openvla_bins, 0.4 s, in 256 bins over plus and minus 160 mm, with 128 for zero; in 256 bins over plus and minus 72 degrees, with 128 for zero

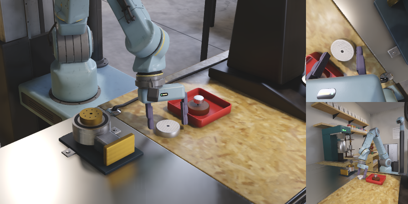R 0 50 1199, 7 98 19, -96 12 -26, 72. Camera 1597, 3 -86 -51

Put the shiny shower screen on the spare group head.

133 132 130 128 128 128 222
